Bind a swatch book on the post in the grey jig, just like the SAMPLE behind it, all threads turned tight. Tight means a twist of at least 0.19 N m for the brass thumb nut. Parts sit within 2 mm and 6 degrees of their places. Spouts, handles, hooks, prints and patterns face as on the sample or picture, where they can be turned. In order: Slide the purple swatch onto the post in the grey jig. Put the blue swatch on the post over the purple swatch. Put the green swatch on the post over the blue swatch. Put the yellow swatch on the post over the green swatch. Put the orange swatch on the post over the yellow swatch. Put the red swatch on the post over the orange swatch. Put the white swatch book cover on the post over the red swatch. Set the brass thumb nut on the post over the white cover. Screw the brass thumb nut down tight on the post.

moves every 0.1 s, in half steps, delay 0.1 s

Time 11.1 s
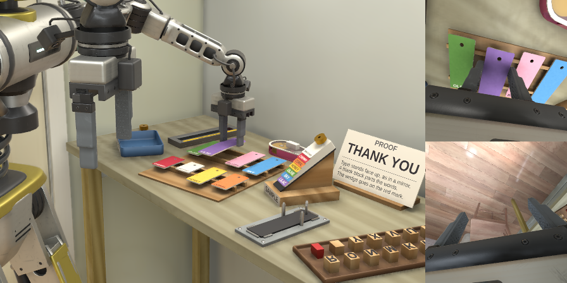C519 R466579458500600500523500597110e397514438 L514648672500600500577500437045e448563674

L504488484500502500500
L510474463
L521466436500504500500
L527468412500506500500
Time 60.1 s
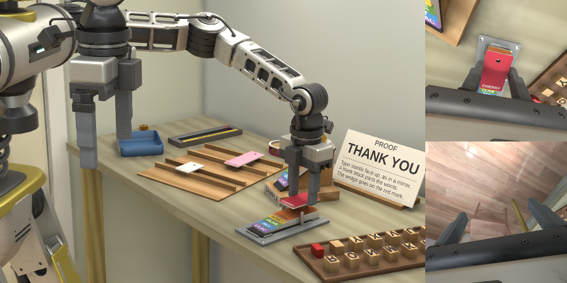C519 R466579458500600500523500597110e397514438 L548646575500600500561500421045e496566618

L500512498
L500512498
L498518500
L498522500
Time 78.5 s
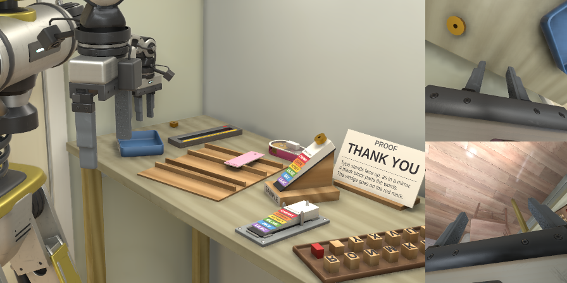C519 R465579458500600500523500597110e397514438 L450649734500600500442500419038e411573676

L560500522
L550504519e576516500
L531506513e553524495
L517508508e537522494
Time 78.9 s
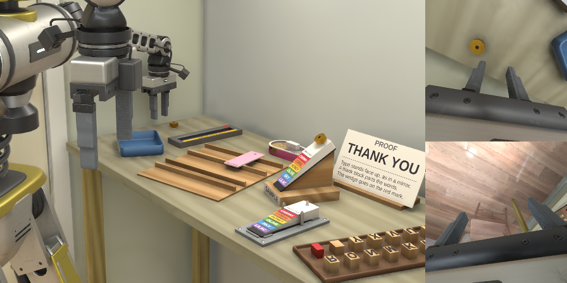C519 R466579458500600500523500597110e397514438 L461650738500600500442500419038e426574677

hold
hold
hold
hold
L509496507502502500500
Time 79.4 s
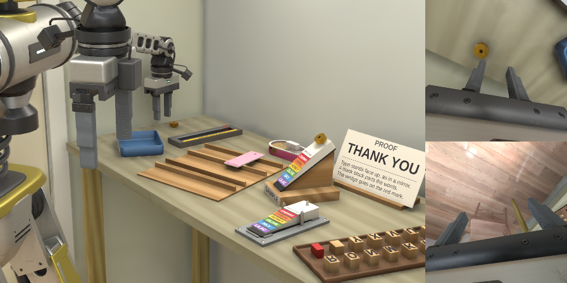C519 R466579458500600500523500597110e397514438 L462650739500600500442500419038e431577676

L515494508e535520491
L518494506500500500500e543518488
L518498502e541508488
L514494501e529502495
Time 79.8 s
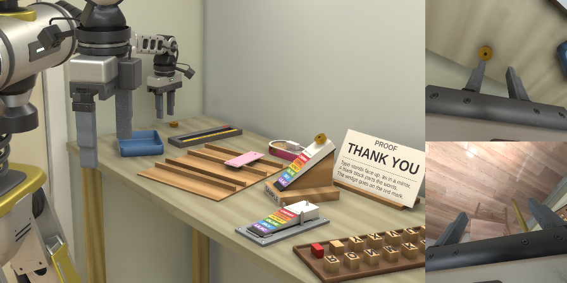C519 R466579458500600500523500597110e397514438 L465649740500600500441500419038e437580675

hold
hold
hold
hold
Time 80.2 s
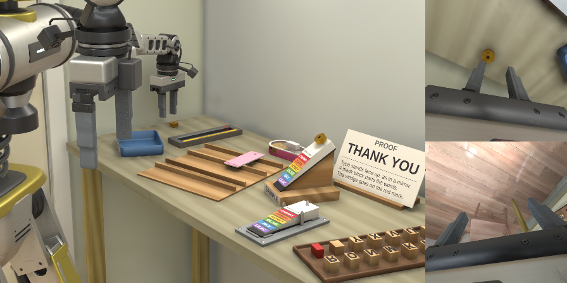C519 R466579458500600500523500597110e397514438 L466649740500600500441500419038e440580674

hold
L502500498 B501500502
R504500502 B503500505
R508500505500498500500 L500500498500502500500 B506500509
R509500507500496500500 B509500513
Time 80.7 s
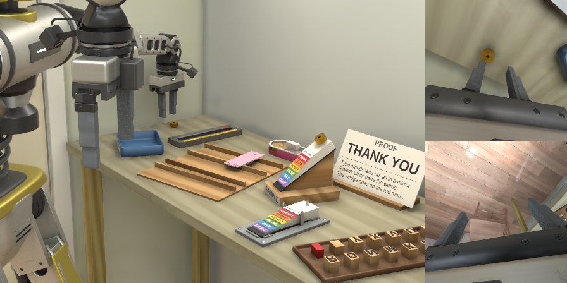C519 R467579458500600500523500597110e399514438 L466649740500600501442500419038e439580674

R511500507 L500502496500504500500 B510500516
R511500507500498500500 L507500495500506500500 B511500518
R507500507500498500500 L511500493500506500500 B512500519
R506500505500498500500 L517500490500506500500 B514500520
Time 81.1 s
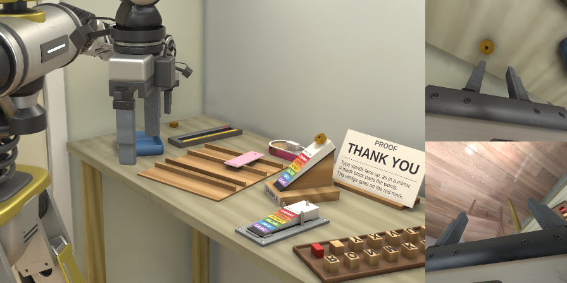C519 R478579462500600500516500599110e411513438 L461649741500600501443500418038e435581675

R504500502 L519500488500506500500 B514501521
R502500502 L523500490500508500500 B513501521
L523502490500508500500 B512500520
R498500500 L525500487500508500500 B511500518
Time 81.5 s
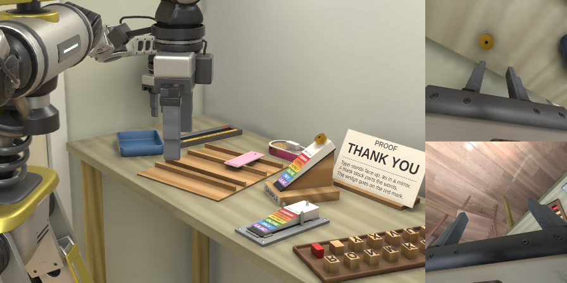C519 R490579467500600500509500600110e425513439 L460649742499600501444500417038e432582676

R496500496 L528498485500506500500e502514496 B510500515
R495500493 L527500489498506498500 B508500512
R495500493500502500500 L527500491500506498500 B506500510
R493500493500504500500 L523500492500506500500 B504500506
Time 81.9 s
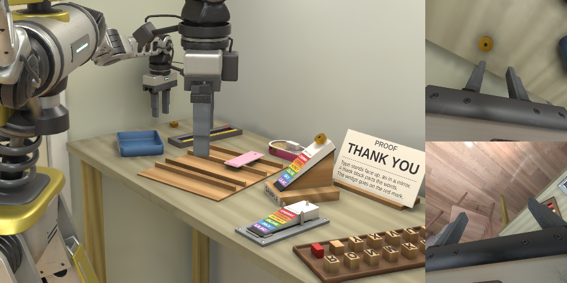C519 R498579470500600500504500600110e434513438 L461649741500600500444500417038e431585676

R491500491 L521500494
R491500491500502500500 L521498496500502500500
R493500493500502500500 L515498495
R496500496 L508500499500502500500
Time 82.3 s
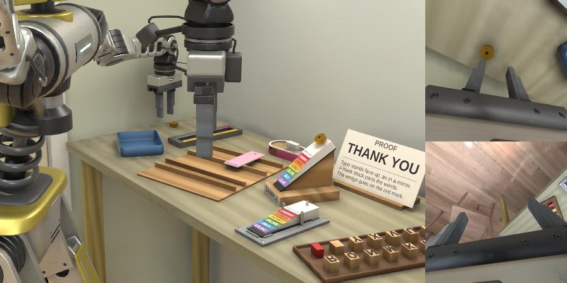C519 R498579469500600500505500600110e434514437 L465649740500600500442500419038e433585676

R498500498 L504502498
hold
L500500500
hold
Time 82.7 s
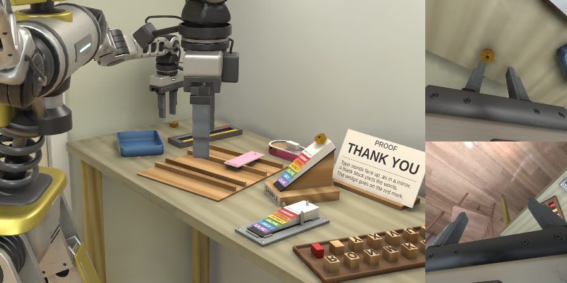C519 R497579469500600500506500600110e433514437 L466649740500600500441500419038e434585676

hold
hold
hold
R500504500
R500510500e500510500 L500498500e496508500
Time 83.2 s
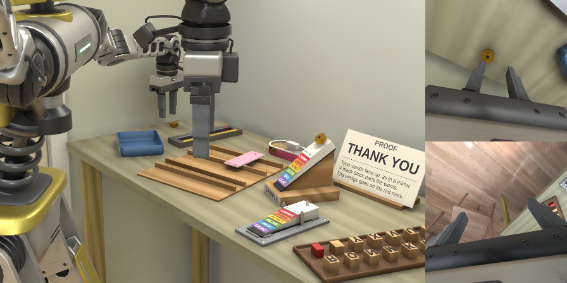C519 R497579469500600500506500600110e433514437 L466649740500600500441500419038e434585676

R500516500e500518500 Le494514501
R500520500e500522500 Le492516503
R500524500e500526500 Le492518503
R500530500e500530500 Le490522503
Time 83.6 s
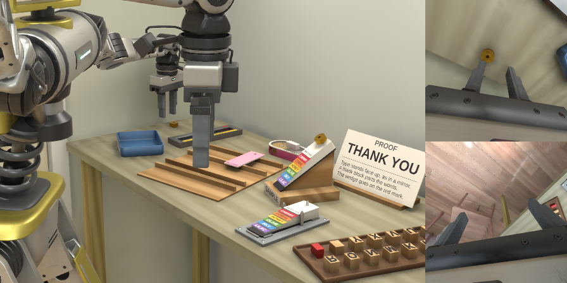C519 R497582469500600500506500600110e433518437 L466649740500600501441500419038e433587676

R500534500e500534500 Le490524503
R500536500e500538500 Le492524503
R500538500e500540500 Le494526503
R500540500e500540500 Le496528504
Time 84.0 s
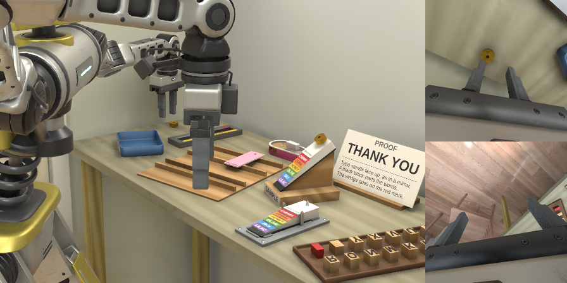C519 R497591469500600500506500600110e433525437 L466649740500600500441500419038e431592677

R500542500e500540500 Le496526504
R500542500e500540500 Le498526504
R500540500e500540500 Le500528504
R500536500e498540502 Le500528502
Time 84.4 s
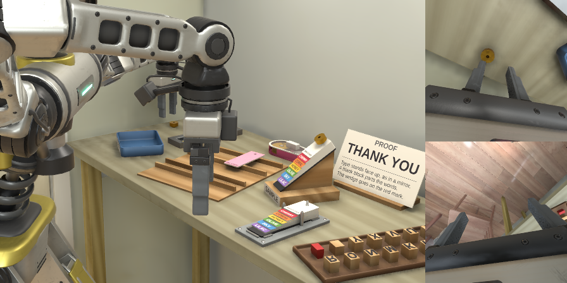C519 R497600469500600500506500600110e433534437 L466649740500600500441500419038e430598677

R500532500e498536502 L500500500e502526502
R500530500e500532500 Le502520502
R500526500e500526500 Le502516502
R500522500e500520500 L500502500e502514502
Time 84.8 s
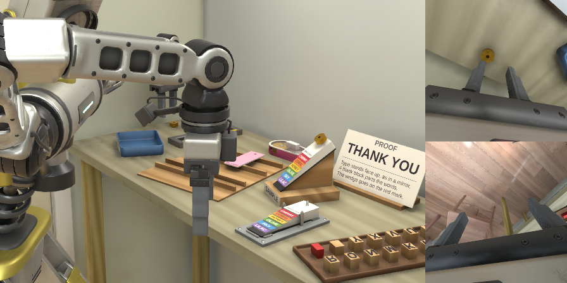C519 R497607469500600500506500600110e433542437 L466649740500600500441500419038e430604678

R500514500e500514500 Le502510500
R500508500e500508500
R500504500
hold
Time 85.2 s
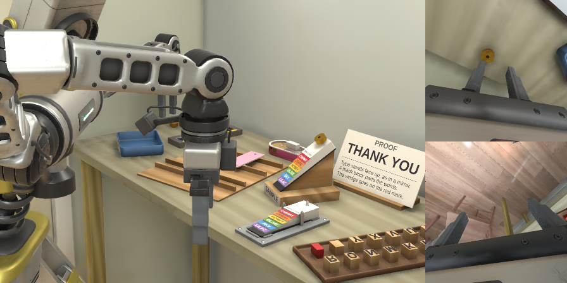C519 R497610469500600500506500600110e433545437 L466649740500600500441500419038e430606678

hold
L512508503
L521514508
L525516509498500500500
L519510512
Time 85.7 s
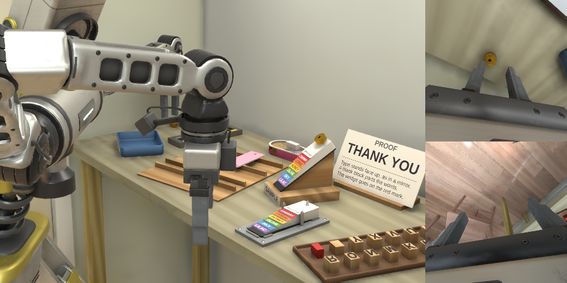C519 R497610469500600500506500600110e433546437 L468650741500600500441500419038e432604679

L507502511500498500500
hold
hold
hold
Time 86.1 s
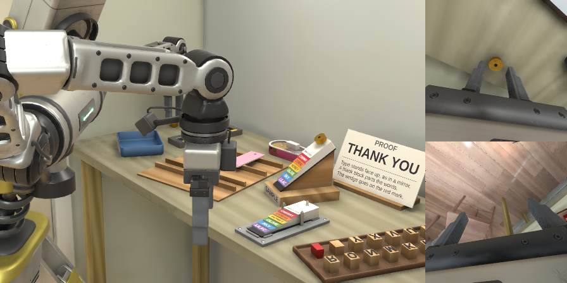C519 R497610469500600500506500600110e433546437 L471651742500600500442500419038e437598679

L500514500e494494497
L500528500e496488500
L500530500e502488498
L502526500e504490500
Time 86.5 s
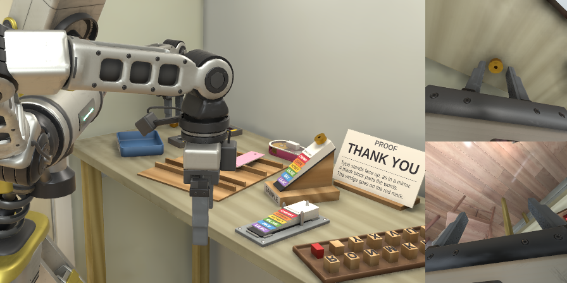C519 R497610469500600500506500600110e433546437 L471654742500600500442500419038e436597679

L502516500e502492498
hold
hold
L500500502500500500483
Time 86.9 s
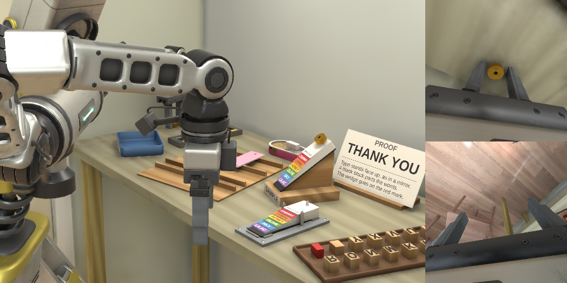C519 R497610469500600500506500600110e433546437 L471658742500600500442500419038e437595679

hold
hold
hold
L500496500
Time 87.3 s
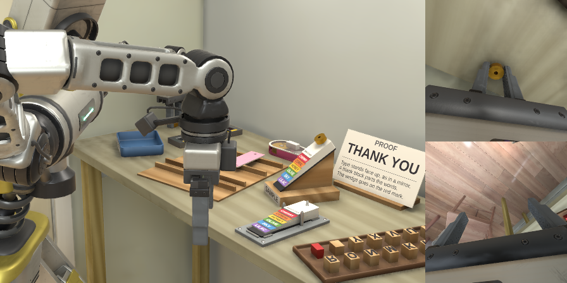C519 R497610469500600500506500600110e433546437 L471658742500600500442500419025e438595679

L500486500500500500495
L500474500
L500468500
L500470500
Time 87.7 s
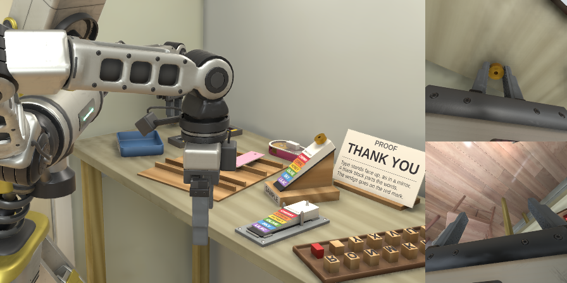C519 R497610469500600500506500600110e433546437 L471654743500600500442500419025e437595679

L500482498
hold
L500500500
hold
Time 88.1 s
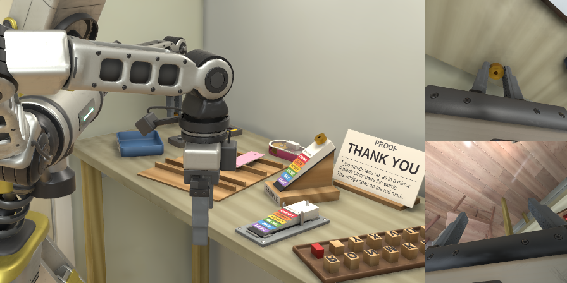C519 R497610469500600500506500600110e433546437 L471651742500600500442500419025e436595679

hold
L505486486500496500500
L515472471500488500500
L525472450500476500500e460528498
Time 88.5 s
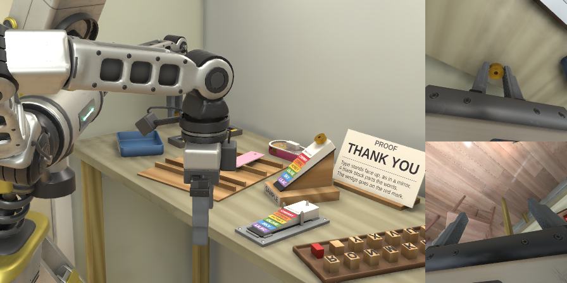C519 R497610469500600500506500600110e433546437 L472649740500600500444500417025e435597679

L533478429500468500500
L536482421500464500500
L538484419498462500500
L541484418498462500500
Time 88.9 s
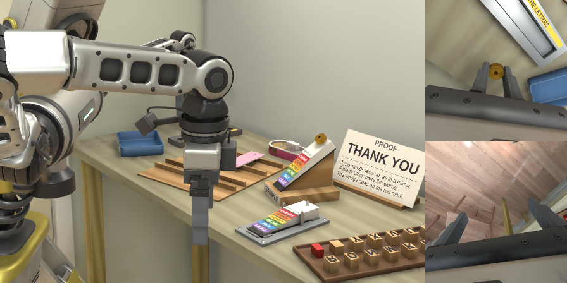C519 R497610469500600500506500600110e433546437 L479644726500600501465501406025e426603679

L541486418498464500500
L541486418498464500500e496490502
L541488418498462500500
L541488418498464500500
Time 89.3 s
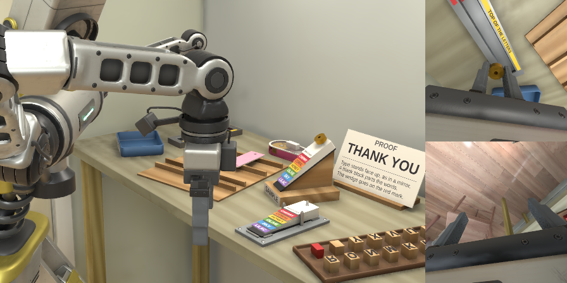C519 R497610469500600500506500600110e433546437 L488641708500600501493501400025e424604678

L541488418498464500500
L541488418498464500500
L541488418498462500500
L540488420500462500500
